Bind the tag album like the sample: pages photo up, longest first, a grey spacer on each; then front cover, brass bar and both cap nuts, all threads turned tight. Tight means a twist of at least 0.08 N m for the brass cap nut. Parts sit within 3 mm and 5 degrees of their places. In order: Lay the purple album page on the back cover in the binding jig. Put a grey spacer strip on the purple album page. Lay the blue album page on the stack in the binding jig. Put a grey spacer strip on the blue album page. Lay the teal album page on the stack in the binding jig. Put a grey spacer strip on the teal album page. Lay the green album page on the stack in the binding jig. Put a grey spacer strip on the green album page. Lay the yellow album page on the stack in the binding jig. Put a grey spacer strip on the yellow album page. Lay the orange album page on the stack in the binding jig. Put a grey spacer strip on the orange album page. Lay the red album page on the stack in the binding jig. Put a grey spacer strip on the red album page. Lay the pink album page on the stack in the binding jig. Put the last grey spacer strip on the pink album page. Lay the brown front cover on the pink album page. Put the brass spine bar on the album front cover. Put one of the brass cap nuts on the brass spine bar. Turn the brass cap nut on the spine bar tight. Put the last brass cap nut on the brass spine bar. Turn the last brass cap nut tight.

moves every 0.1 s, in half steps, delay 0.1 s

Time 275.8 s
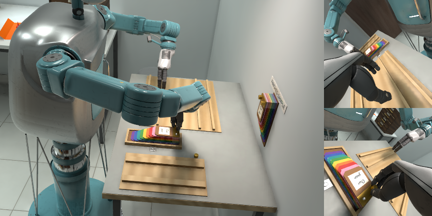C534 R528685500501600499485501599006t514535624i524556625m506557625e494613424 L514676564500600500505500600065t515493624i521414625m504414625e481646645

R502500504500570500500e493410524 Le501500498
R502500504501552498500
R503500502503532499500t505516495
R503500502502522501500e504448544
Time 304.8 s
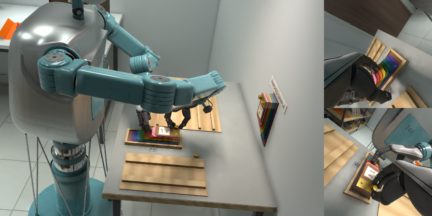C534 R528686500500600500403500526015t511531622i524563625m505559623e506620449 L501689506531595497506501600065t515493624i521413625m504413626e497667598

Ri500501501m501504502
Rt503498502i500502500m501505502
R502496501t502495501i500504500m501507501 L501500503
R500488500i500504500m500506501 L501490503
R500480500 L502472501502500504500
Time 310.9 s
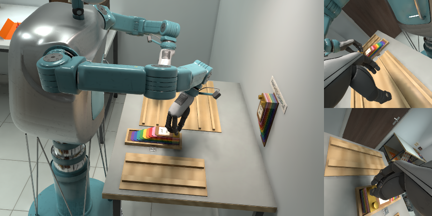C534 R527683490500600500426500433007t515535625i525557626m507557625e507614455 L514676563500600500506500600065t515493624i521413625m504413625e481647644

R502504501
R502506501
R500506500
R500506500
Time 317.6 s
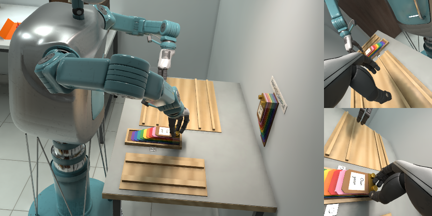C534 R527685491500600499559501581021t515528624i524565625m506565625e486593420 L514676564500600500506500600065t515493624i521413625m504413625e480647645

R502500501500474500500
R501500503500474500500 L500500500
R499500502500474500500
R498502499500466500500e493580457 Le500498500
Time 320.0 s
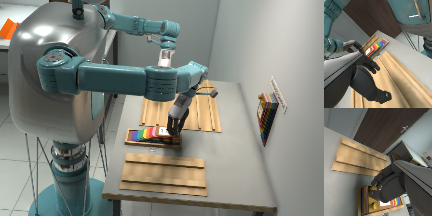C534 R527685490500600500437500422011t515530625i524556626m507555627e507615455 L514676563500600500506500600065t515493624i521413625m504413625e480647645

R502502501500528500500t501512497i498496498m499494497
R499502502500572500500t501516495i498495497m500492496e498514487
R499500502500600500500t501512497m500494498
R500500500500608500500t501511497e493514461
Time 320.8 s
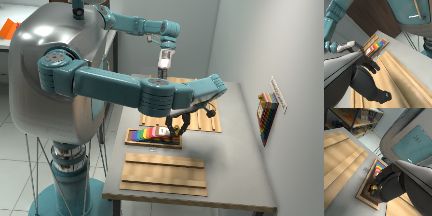C534 R527685491500600499403500526007t515533624i524556625m506554626e504620443 L514676564500600500506500600065t515493624i521413625m504413625e481647645

R500498500500608500500t502513496i499494498m500493497
R500500500501606498500t502514495i498493497m500493496e452486416
R500500500501606498500t502515495
R501498498501608498500
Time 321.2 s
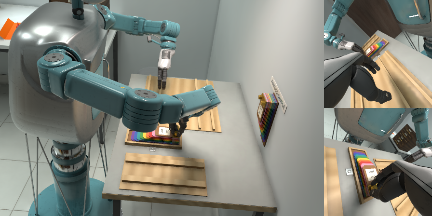C534 R527685491500600499451501587007t515533624i524556625m507554626e496618426 L514676564500600500506500600065t515493624i521413625m504413625e480647645

R500498500503598499500e454466448
R500498500500582500500
R500498500500572500500
R500498500501566498500
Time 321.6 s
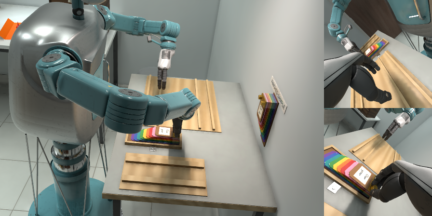C534 R528685491500600499517501598007t515533624i524556625m507555625e487611415 L514676564500600500506500600065t515493624i521413625m504413625e480647645

R498498499500558500500e493450505
R497498501502552501500e491490495
R497500501502552501500e490524485
R500502500500560500500t501513496m499493497e492558482
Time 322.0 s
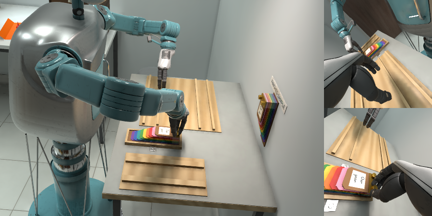C534 R527685491500600500556500583007t515534624i523556625m507555625e484604414 L514676564500600500506500600065t515493624i521413625m504413625e481647645

R500500500500578500500t501514495i499492497m499492496e498576487
R501500498500594500500
R501498498500604500500
R500498500498608499500
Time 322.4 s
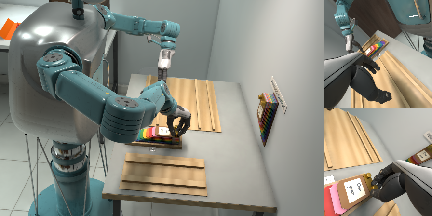C534 R527685490499600500593501537006t514534624i524555625m506555625e485616412 L514676563500600500506500600065t515493624i521413625m504413625e480647645

R500498500498610499500e565520580
R501500498498610499500e564512593
R501500498498610499500e557506593
R498498499497610501500e549482598
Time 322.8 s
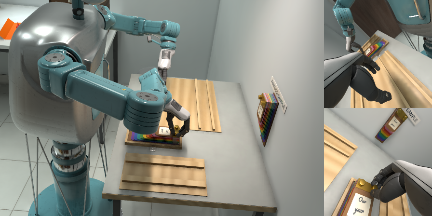C534 R528685490500600501591500459006t514534624i525555625m506554625e497621427 L514676564500600500506500600065t515493624i521413625m504413625e481647645

R498498499497610501500e540454598
R498498499497590501500t502510497i498495498m500495498e526442582
R500496500497512501500t501503499i499499499m500498499
R500496500499434502500t500499500i500501500m500501500e487462471
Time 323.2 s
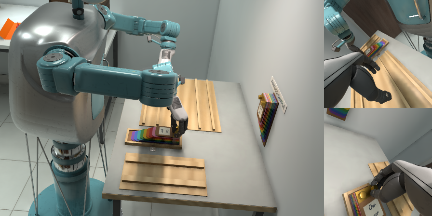C534 R528685490500600500547500411007t514533624i524555625m507555625e505614446 L514676564500600500506500600065t515493624i521413625m504413625e480647645

R501498498500398500500t500499500i500501500
R501500498500392500500t499499500i500502500m500502500e465470426
R500500500500392500500t499499500i500502500m500503500
R499500502500392500500t500496500i500507500m500508500e448482414
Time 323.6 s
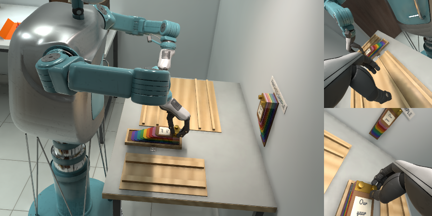C534 R528685490500600500594500465011t514531624i524558625m507556625e500607435 L514676564500600500506500600065t515493624i521413625m504413625e480647645

R500500500500392500500t501495500m500508500
R500500500501392503500t501498500e445478435
R498500499501392503500t501501500
R499500502502400501500e480442502
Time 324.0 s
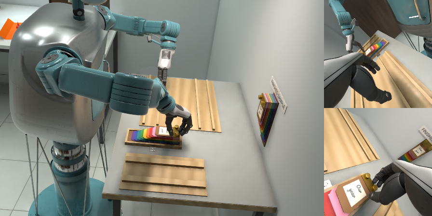C534 R527685491500600499590501544022t514527624i524564625m507564625e489603419 L514676564501600500506500600065t515493624i521413625m504413625e481647645

R503498499503430499500
R504496500502460501500i499501500
R502500501500472500500e507470527
R503500499500474500500e504494509
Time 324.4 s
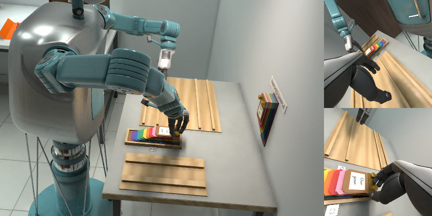C534 R527685491500600500560500580021t515529624i524565625m507565625e487591423 L514676564500600500506500600065t515493624i521413625m504413625e480647645

R501500498500474500500e500510493
R502500501500474500500
R499500502500474500500
R497500501500470500500
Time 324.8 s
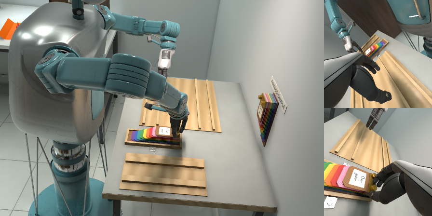C534 R528685491500600500544500590021t515529624i523565625m507565625e487593421 L514676564500600500506500600065t515493624i521413625m504413625e480647645

R499500502500450500500e494594462
R500502500500430500500e504610477
R499502497500416500500
R500498500500404500500
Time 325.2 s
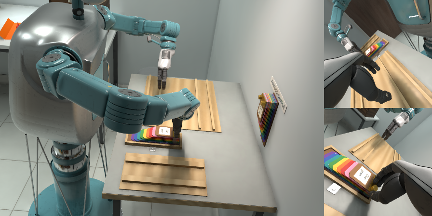C534 R527685490500600499505501600021t515529624i523565625m506565625e486611414 L514676563500600500506500600065t515493624i521413625m504413625e481647645

R498500503500394500500
R499502502500390500500e555522576
R499502502500390500500
R499498502498392499500e548502588
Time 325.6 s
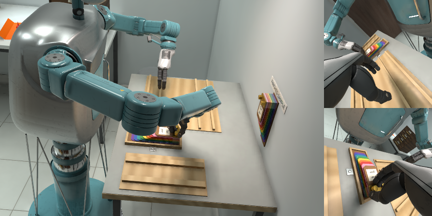C534 R527685490500600501434499575021t515529624i523565625m506565625e496620425 L514676564501600500506500600065t515493624i521413625m504413625e481647645

R500500500497392498500e541492589
R503500499497390498500e533484586
R501500498497390498500
R501500498497390498500e517482566
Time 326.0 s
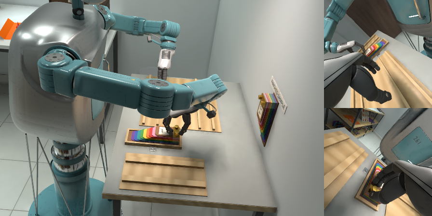C534 R527685491499600501400499504021t515529624i523565625m506565625e504620443 L514676564500600500506500600065t515493624i521413625m504413625e480647645

R503498499499390497500t500504500i500497500m500495500
R503498499499392497500t500500501
R501500498498408499500t500499500i500496500m500495500e503480523
R501500498498450499500i500496500m500495500
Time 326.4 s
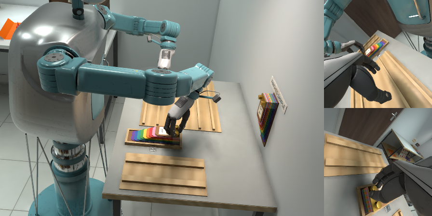C534 R527685490500600500427500431017t515530625i523563625m506561625e507617454 L514676564500600500506500600065t515493624i521413625m504413625e480647645

Rm500495500
R502500501500498500500i500496500m500495500
Ri500496500m500494500
R500500500i500496500m500499499
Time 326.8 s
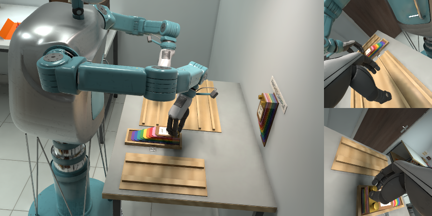C534 R527685490500600500438500422014t515528624i523558625m507556626e507615455 L514676564500600500506500600065t515493624i521413625m504413625e480647645

Ri500496500m500500499
Ri500495500
Rt500504499i500499499m500496499
Rt501509498i499498498m499493498
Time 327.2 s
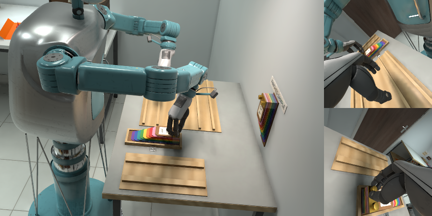C534 R527685490500600500438500422012t515529624i524555626m507556625e507615455 L514676564500600500506500600065t515493624i521413625m504413625e480647645

Rt501514496i498495497m499491496
R502500501500512500500t501515496i498494498m499491496
R500500500500550500500
R500500500500588500500i499493497e498516480
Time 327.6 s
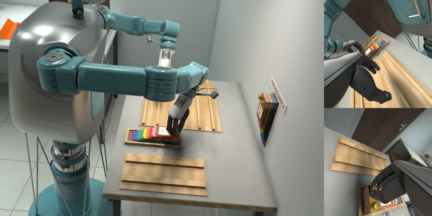C534 R527685490500600500431500427007t515532624i523555625m506554625e507616455 L514676564500600500506500600065t515493624i521413625m504413625e480647645

R500500500500604500500
R500498500500608500500e489512452
R500498500500608500500
R500500500500608500500e477504429
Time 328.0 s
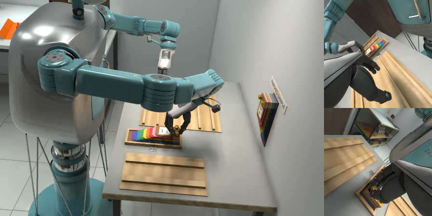C534 R527685490500600500400500495007t515532624i524555624m506553625e506619449 L514676564500600500506500600065t515493624i521413625m504413625e481647645

R502500501500608500500
R502500501500608500500e462496415
R501500498501608498500
R501498498501608498500e447484413
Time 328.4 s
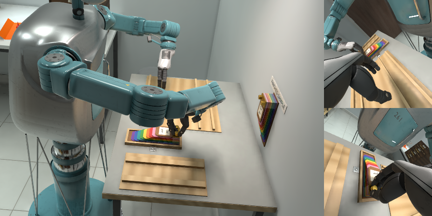C534 R527685491500600499427501568007t515532624i524555624m506553625e500620433 L514676564500600500506500600065t515493624i521413625m504413625e480647645

R501498498501610498500
R500500500503606499500e447468436
R500500500503590499500
R498500499501576498500
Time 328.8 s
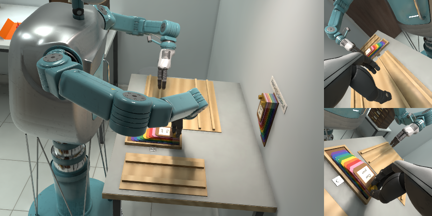C534 R528685491500600499497501600007t515532624i524555625m506553625e489615417 L514676564500600500506500600065t515493624i521413625m504413625e480647645

R498500499500570500500
R498498499500562500500
R498500499501554498500e494464503
R497500501500550500500e492504490
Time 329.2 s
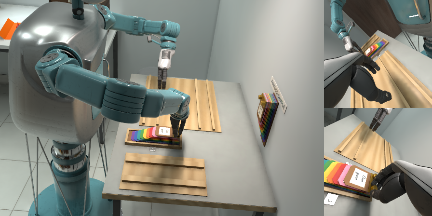C534 R528685490500600499545501590007t515533624i524555625m506553625e485605414 L514676564500600500506500600065t515493624i521413625m504413625e480647645

R497500501502552501500e489540480
R497500501500568500500e492572479
R498500499500586500500
R500500500501600498500
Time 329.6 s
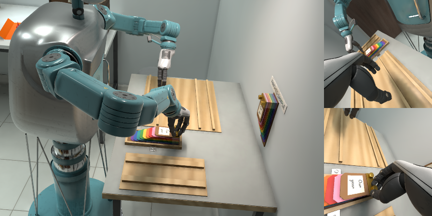C534 R527685491499600499579501561006t514533624i524555625m506553625e483612411 L514676563500600500506500600065t515493624i521413625m504413625e480647645

R500498500499606497500
R500498500500610500500
R500500500500610500500i498493498m499491495e564516584
R500500500498608499500e561510594
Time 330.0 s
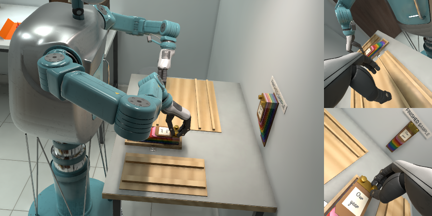C534 R528685490499600501599501487007t515533624i524555625m506553625e492620420 L514676564500600500506500600065t515493624i521413625m504413625e480647645

R497498501497608501500e553494596
R497500501497610501500e545466598
R497500501497608501500e535446595
R497498501497554501500t501506499i499497499m500497499e516446556
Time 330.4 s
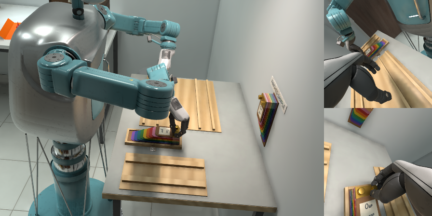C534 R528685490500600501560500420006t514533624i524555625m505552625e503619439 L514676564500600500506500600065t515493624i521413625m504413625e480647645

R500498500497468501500t500499500i500501500m500501500
R501498498499410502500m500501500e480464451
R500500500500394500500t500499500i500502500m500502500
R499500502500392500500t500499500i500502500m500503500e461472424
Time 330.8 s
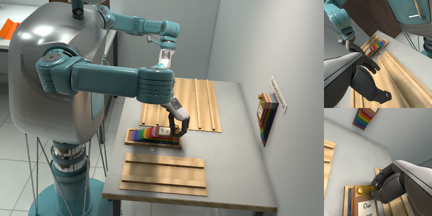C534 R528685490500600500579500439010t515530624i524557625m505554625e503609441 L514676563500600500506500600065t515493624i521413625m504413625e480647645

R499500502499392502500t500497500i500503500m500504500
R500500500499392502500t500495500i500507500m500511500e446482418
R500500500502392501500t500497500m501509500
R500500500502392501500t501500500m501506500e449476445
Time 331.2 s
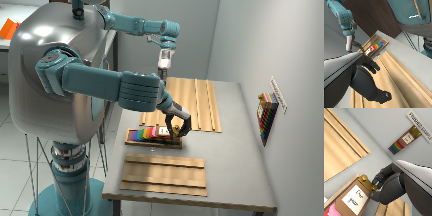C534 R527686491500600499599500515020t514527624i524562625m505561625e494604425 L514676564500600500506500600065t515493624i521413625m504413625e481647645

R498500499501392503500t501502500
R497500501502412501500e487434514
R497498505504446500500i500496499
R495498504502466501500i501493498e507460532
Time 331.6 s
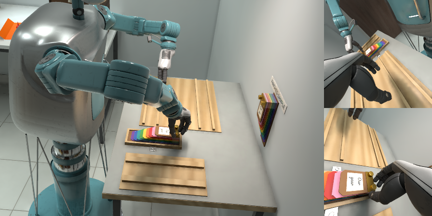C534 R528685490501600499567500574024t515528624i523571626m506565625e486595419 L514676563500600500506500600065t515493624i521413625m504413625e480647645

R492500502499472502500i501491498e506474525
R491502504499474502500i501490498e506496510
R490504506501474503500i501488498e502516492
R488504505500472504500i501488497
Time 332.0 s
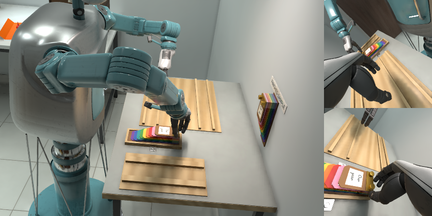C534 R529685490502600499551500586024t515529624i523570626m506565625e487590423 L514676564500600500506500600065t515493624i521413625m504413625e481647645

R485506505500470504500i501487497
R482508503499460506500i501487497e495586460
R480508502497440505500i501487497e499606467
R476508502499422506500i501487497e508606486
